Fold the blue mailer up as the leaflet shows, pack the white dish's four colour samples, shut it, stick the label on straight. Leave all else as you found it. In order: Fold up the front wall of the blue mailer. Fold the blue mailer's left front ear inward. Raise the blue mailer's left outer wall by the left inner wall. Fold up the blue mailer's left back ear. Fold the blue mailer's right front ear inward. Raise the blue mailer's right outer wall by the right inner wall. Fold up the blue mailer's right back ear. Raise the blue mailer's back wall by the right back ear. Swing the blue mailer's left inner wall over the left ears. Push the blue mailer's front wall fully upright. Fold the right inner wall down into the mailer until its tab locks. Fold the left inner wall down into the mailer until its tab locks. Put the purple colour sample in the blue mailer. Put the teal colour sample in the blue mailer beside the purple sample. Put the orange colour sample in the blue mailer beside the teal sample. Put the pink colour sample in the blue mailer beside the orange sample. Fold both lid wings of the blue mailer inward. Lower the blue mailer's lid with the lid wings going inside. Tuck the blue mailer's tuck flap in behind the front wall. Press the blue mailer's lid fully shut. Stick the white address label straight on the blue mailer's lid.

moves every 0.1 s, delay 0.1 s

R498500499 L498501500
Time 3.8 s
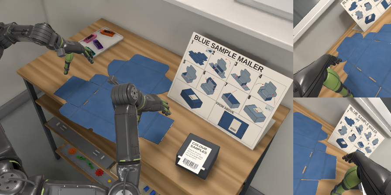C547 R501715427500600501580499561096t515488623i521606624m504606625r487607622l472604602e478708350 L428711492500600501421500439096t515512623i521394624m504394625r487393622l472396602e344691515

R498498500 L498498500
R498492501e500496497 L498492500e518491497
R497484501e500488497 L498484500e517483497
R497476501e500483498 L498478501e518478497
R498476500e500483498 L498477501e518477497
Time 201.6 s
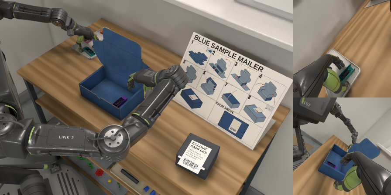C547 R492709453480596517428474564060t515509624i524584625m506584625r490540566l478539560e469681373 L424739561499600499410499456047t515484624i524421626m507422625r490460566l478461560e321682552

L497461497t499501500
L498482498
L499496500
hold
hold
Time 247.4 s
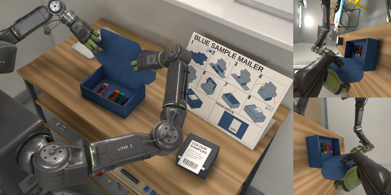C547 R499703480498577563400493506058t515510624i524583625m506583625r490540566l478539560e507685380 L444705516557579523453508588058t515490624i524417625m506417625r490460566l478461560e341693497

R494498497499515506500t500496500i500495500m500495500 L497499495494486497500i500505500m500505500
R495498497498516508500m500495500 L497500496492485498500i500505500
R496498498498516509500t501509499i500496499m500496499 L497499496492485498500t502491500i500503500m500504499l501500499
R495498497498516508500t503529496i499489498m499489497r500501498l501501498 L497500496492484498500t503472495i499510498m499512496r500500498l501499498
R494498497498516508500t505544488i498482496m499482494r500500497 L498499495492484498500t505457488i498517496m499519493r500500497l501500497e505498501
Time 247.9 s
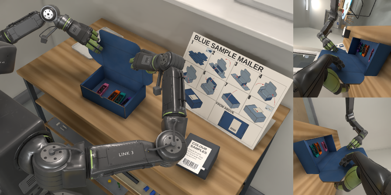C547 R496702479505579561407482531050t514511624i524574625m507577625r490540566l478539560e510685372 L443704513553580529433518572049t514488624i524425625m507424626r490460566l479461560e334695496

R492498497499516508500t504537488i498484496m499484494r500500497l501500497 L499499493491485497500r500500497l501500497e508496502
R491498498499516509500t503522492i499487497m499486497r500500497l501500498 L499498493491485497500t503482494i499511498m500513497r500500497l501500497e509498502
R490498498499516509500t501504500i500495500m500490499r500500497l501500498 L499500493491485497500t500500501i500504500m500510499r500500497
R489498499498516510500t500495503i501499501m500493500r500500497l500500498 L500499493491485496500t499508504i501498502m500507500r500500497l500500498
R488498500499516510500t500493503i501503502m500496500r500500497l500500498 L501499493490485496500t499507503m500506500r500500497l500500498
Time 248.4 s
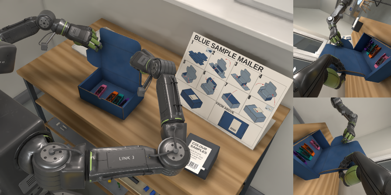C547 R494701477509582557424469557003t516542619i522555622m506564623r490540562l479540556e511684365 L443703510548583531417531547004t516459619i522443622m506437623r490460561l479461555e328694495

R485498501499515510500t500497502i501502502m500495500l500500498 L503500492490486496500t500503502i501497502l500500498
R483498502500513509500t501500501i501502502m500499501r500501497l500501498 L506500490492487496500m500501501r500499498l500499498
R481499504500511508500t502502500r500501498 L508500489493489496500t502498500i500498501m500499501
R480500505501508506500t502489500i501516501m500514501r500500507l500499506 L509501489495492497500t503504501i501492501m500490502r500500505l500501505
R480500506501505503500t503487500i500516501m500514501e499502506 L509501490498495497500t504511501i501487501m500484501l500501505
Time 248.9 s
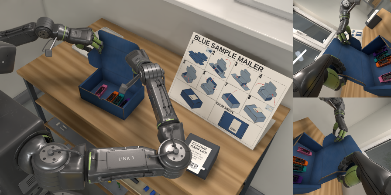C547 R488701478509584554447458574015t513529624i523558625m506560624r490541558l479540553e511681363 L446702506546584529411542520016t512471624i523439624m507441624r490459558l479460552e327695495

R486501504501503501500t504489500m500512501e499502505 L506502493499497498500t504512501
Rt504495500i500505500 L501502497t505508500i500494500r500500502l500500502
Rr500500501l500500501 Lt505503499r500500502
Rt503502500 Lt504499499m500498500r500500502l501500502
R496501500t503504500 L498501499500500500500r500500502
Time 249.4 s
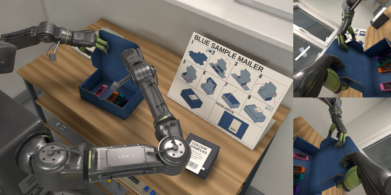C547 R485700480509583555452455575046t514513624i524574625m506574625r490540566l478539559e511680365 L449702503546583530411544514046t514487624i524426625m507426625r490460564l478461558e330696495

Rt503505500 L499500499t503495500
Rt503506500 L500500499t503494500
R496501500t503507500 L500500499t503493500m500501500
Rt503507500 L499500499t502493500
Rt503507500 Lt502493500
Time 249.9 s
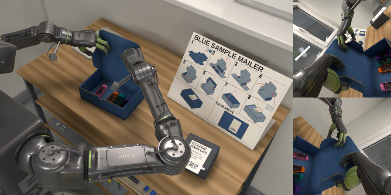C547 R485700480509583555452456575044t515516624i524574625m506575625r490540566l478539560e511680365 L450702503546584530411544514044t516484624i524426625m507425625r490460566l479461560e331696495

Lt501493500
Rt502506499
R495500499
Lt501494499
hold
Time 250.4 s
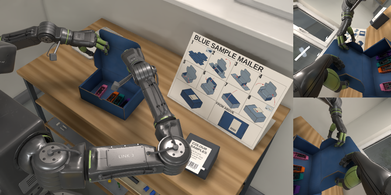C547 R485700480509583555452456575040t516519624i524574625m506575625r490540566l478539560e511680365 L450702503546584530411544514041t516481625i524426625m507426625r490460566l479461560e331696495

Rt501505500
Lt500495500
Rt501504500 Lt500496500
Rm500499500
Rt501503500
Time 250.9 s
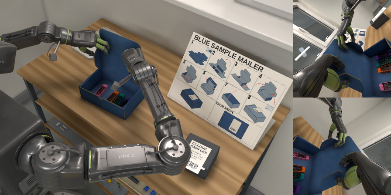C547 R485700480509583555452456575039t516520624i524574625m506575626r490540566l478539560e511680365 L450702503546584530411544514039t515480625i524426625m507426625r490460566l479461560e331696495

R495501499499500500500t500501500i500495500m500495500 L497500500500501499500t500498500i500504501m500504501
R495501498499498500500t499501500m500495500 L496501500500502500500t500499500
R496502497499496499500t500501500i500495500m500495500 L496502500500502501500i500505500m500505500
R497502497499496499500i500495500m500495500 L496502500500502501500i500507500m500506500
R497502497499496499500t501501500i500495500m500495500 L496502499500502501500i500507500m500506500
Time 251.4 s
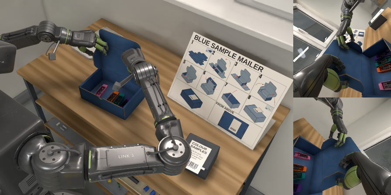C547 R485701479507584554449457574035t514519625i524569625m506569626r490540566l478539560e511680364 L449703502546584529411543517036t514481625i524431626m507431626r490460566l479461560e330696495

R497502497499496499500i500495500m500494500 L495502499501502500500i500506500m500505500
R497502497499496499500i500494500m500494500 L495502500501503500500i500507500m500506500
R497502497500497498500i500494500m500494500 L495502500501503501500i500507500m500506500
R498502498500497498500i500494500m500494500 L495502500501503501500i500507500m500506500
R498502498500497498500i500494500m500494500 L495502500501503500500i500507499m500506499
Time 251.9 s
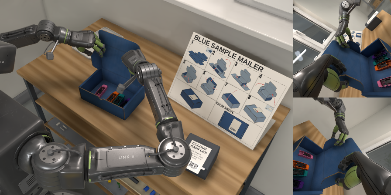C547 R485701478506584554443458571026t514519625i524560626m506560626r490540566l478539560e511681364 L448703502546584528412541522025t514481625i524442626m507440626r490460566l479461560e329695495

R498502498500497498500i500494500m500494500 L496502500501503500500i500507499m500506499
R498502497500497498500i500494500m500494500 L496503500501503500500m500505500
R498502497500497499500t501508499i499497499m500498499 L495503500501503500500t501499500m500505500
R498502498500497499500t502522495i498493496m499493495r500500498l501501498 L495503501501503500500t501490499i499502499m500501499
R498502498500497498500t504536487i496487492m499487491r500500497 L495502501501503500500t503476494i497507496m499506495r500499498l500500498
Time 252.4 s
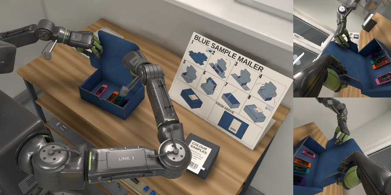C547 R486702477504584555437460567010t515526624i523551624m506551624r490540566l479539559e511683363 L446704502547584527413540529015t514479625i524450625m507449625r490460566l479461560e327695495

R498501498500497498500t505542480i496483490m498483489r500500497l501500497 L496502501501503500500t505462487i496514493m498512492r500500497l500500497
R498500498500498499500t505533483i497487493m500485490r500500497l500500497 L496501500501503500500t506460480i495517491m498515490
Rt505533484i497484492m501483490r500500497 Lt505470486i498513493r500500497l501500497
Ri496483492m499482489r500500497l501501498 Lt506467483i499516490m497515490r500500497
Rt504534483i495482492m498480489r500500497l501501498 Lt506468484i497515491l501499498
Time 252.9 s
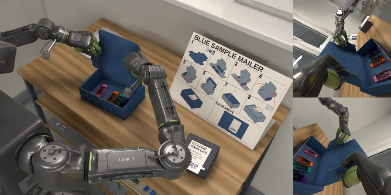C547 R487702476504583555434461564000t515535622i522547623m506549623r490540561l479540555e511683363 L445705502548584527414539533000t514465622i522455623m507450623r491460562l479461556e326695494

Rt505536482i494482491m498480488l500501498 Lt506464481i494519490m497521488r500500497l500500498
Rt505536481m498480487r500501497l500500498 Lm498521488l500500498
hold
Rt505537480l500501498 Lt507463481r499499498l500499498
hold
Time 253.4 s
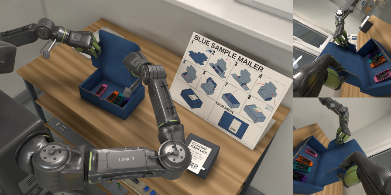C547 R487703476504584555434461564000t515534623i523545623m506547624r490541556l478542551e511683363 L445704502548584527414539533000t514467623i522457623m506452624r490459557l479460552e327695494

Rr499501499
Li494517490r500499499l500499499
R496500500
Rr500502499
Lt508462480r500499499l500499500
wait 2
R493501501502501499500 L502502496502499498500
R489502501505501497500 L504503491505499495500
R486505495508501497500 L500506485507500493500
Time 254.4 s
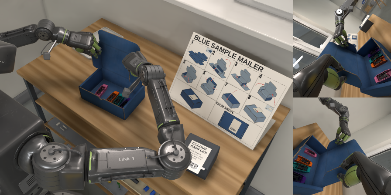C547 R486703477506582557434460564000t515533623i523545623m506546623r490543556l478542551e511683362 L447705501549582530414539533000t514467623i522456623m506453623r490458556l478458551e327696494

R483509488510499496500 L493509482509501491500
R481512485512497495500 L489513481511502490500
R481513484514496494500i494482489m498484488 L488514482513503489500
R481514485514495493500 L489516484513505488500
R482514487514494493500 L490517486513507488500
